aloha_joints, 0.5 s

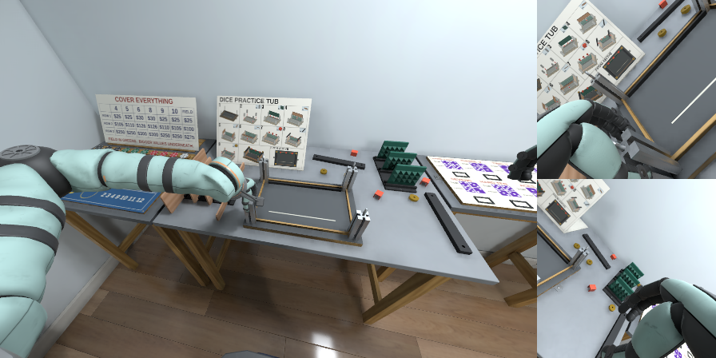R joints 113 109 -75 125 122 -89 70, 431 -330 321, -1 0 -100, 100 1 -1, 40, tips 12 13 104, 20 66 105, 5 66 105. L joints 89 66 -82 123 76 -84 110, 504 156 104, -1 0 -100, -100 1 1, 36, tips 13 -14 104, 20 -63 105, 5 -63 105. Torso joints 210. Base. Camera 168 17 518, 72 17 -67, 20 -98 -3
[1.560, 1.159, -1.426, 2.144, 1.332, -1.473, 1.920, 0.45, 0.013, -0.014, 0.104, 0.020, -0.063, 0.105, 0.005, -0.063, 0.105, 1.969, 1.894, -1.306, 2.173, 2.126, -1.562, 1.227, 0.50, 0.012, 0.013, 0.104, 0.020, 0.066, 0.105, 0.005, 0.066, 0.105, 0.210, 0.000, 0.000, 0.000]

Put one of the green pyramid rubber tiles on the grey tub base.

[1.628, 1.237, -1.389, 2.181, 1.454, -1.495, 1.873, 0.47, 0.013, -0.014, 0.104, 0.020, -0.065, 0.105, 0.005, -0.065, 0.105, 1.893, 1.811, -1.341, 2.162, 1.984, -1.457, 1.255, 0.32, 0.013, 0.021, 0.104, 0.020, 0.058, 0.105, 0.005, 0.057, 0.105, 0.210, 0.000, 0.000, 0.000]
